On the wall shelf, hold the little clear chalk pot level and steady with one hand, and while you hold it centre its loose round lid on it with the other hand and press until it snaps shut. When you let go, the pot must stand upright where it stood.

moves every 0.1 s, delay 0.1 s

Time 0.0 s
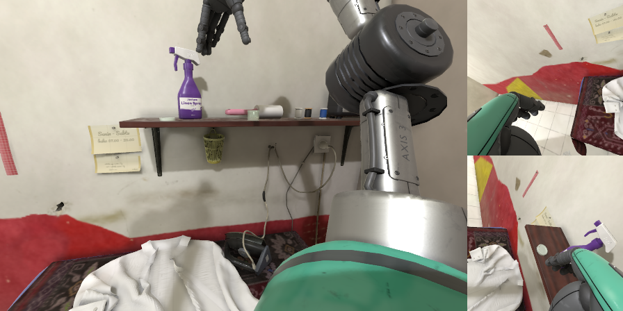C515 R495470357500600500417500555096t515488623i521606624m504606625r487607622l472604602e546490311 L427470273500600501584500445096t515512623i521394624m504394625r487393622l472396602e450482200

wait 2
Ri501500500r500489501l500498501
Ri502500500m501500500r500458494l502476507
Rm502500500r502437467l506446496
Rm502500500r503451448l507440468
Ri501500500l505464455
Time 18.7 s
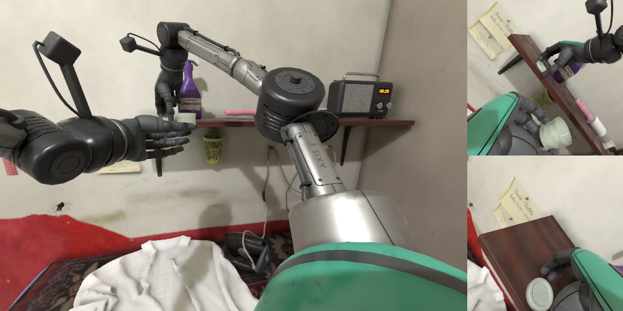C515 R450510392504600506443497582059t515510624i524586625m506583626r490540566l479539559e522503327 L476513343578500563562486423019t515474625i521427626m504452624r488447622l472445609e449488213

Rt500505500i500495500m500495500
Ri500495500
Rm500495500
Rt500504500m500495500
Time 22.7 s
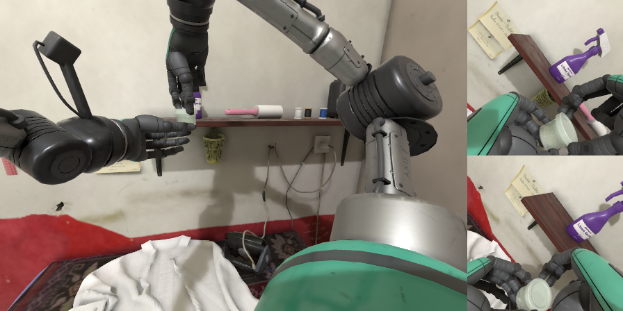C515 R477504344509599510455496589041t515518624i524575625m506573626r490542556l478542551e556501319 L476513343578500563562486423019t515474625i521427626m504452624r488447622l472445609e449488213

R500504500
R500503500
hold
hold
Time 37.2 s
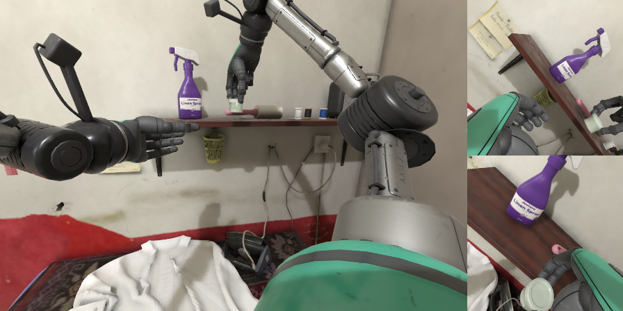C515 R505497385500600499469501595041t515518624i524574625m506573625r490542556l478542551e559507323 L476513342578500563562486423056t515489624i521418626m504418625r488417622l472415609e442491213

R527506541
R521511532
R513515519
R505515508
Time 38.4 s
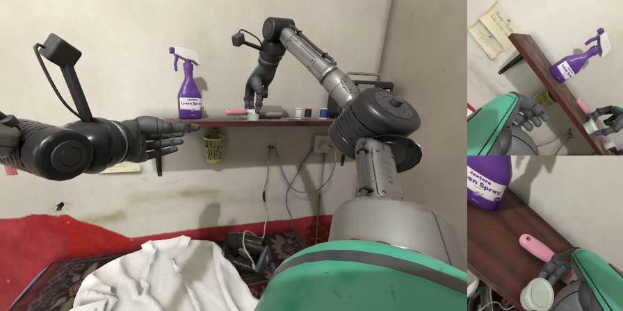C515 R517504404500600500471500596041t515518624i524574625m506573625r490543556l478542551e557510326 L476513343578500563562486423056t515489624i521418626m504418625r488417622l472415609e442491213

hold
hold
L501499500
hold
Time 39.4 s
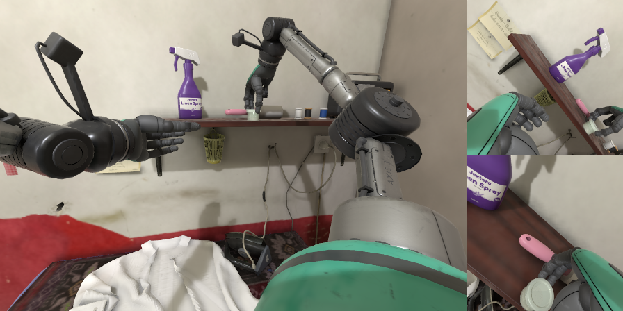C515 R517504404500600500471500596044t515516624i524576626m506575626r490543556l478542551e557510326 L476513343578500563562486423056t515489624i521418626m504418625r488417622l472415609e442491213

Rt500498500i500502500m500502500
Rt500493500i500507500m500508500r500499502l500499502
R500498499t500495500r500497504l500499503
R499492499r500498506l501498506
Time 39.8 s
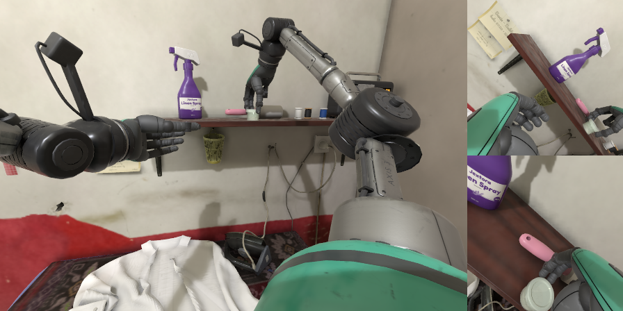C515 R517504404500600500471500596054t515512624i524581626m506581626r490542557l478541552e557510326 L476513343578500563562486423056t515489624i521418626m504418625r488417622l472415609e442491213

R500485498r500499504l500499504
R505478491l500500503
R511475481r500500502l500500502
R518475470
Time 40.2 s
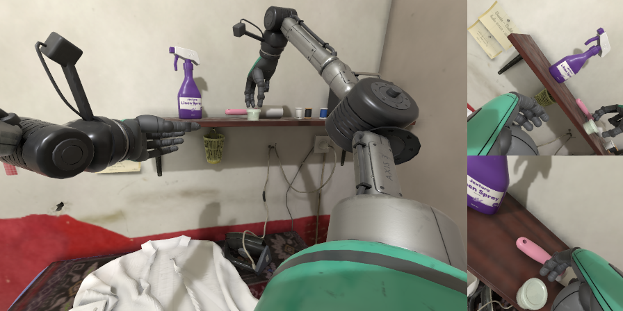C515 R518498401500600500471500596058t515510624i524583626m506584626r490540562l478540557e555507325 L476513343578500563562486423056t515489624i521418626m504418625r488417622l472415609e442491213

R523479463r500500502
R525483461r500500502l501500501
R523485464r500500502
R517488472
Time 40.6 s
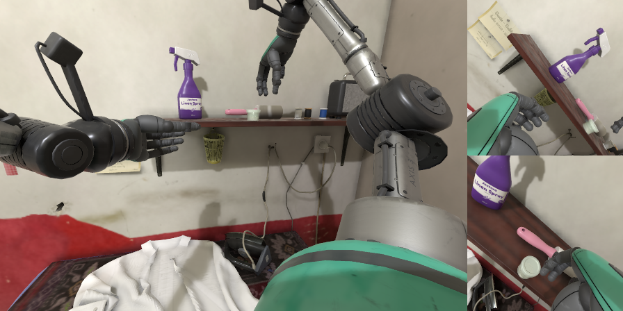C515 R527490387500600500471499596058t515510624i524583626m506584626r490540565l479540559e562506321 L476513343578500563562486423056t515489624i521418626m504418625r488417622l472415609e442492213

R511491480l500499501e510497490
R505495489e506496492
hold
hold
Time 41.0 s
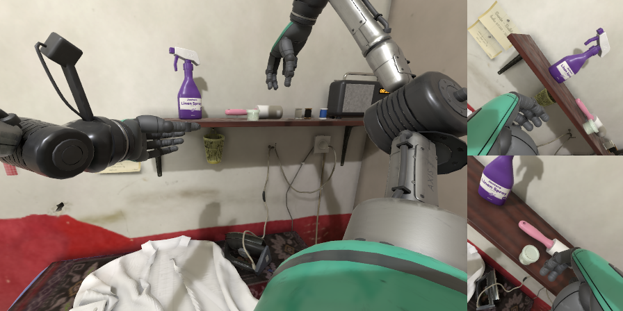C515 R532487380500600500471500596058t515510624i524583626m506584626r490540566l479539560e567506317 L476513343578500563562486423056t515489624i521418626m504418625r488417622l472415609e442492213

hold
L500500500
hold
hold
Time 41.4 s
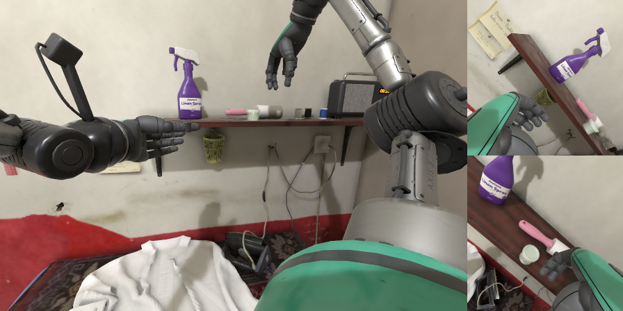C515 R531487380500600500471500596058t515510624i524583626m506584626r490540566l479539560e567506317 L476513343578500563562486423056t515489624i521418626m504418625r488417622l472415609e442491213

hold
hold
hold
hold
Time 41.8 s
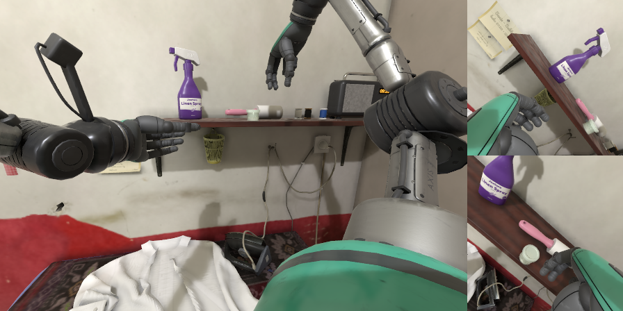C515 R531487380500600500471500596058t515510624i524583626m506584626r490540566l479539560e567506317 L476513343578500563562486423056t515489624i521418626m504418625r488417622l472415609e442492213

hold
hold
hold
hold
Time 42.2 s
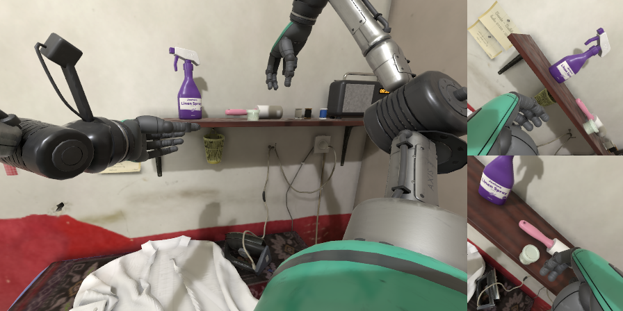C515 R531487380500600500471500596058t515510624i524583626m506584626r490540566l479539560e567506317 L476513343578500563562486423056t515489624i521418626m504418625r488417622l472415609e442492213

done
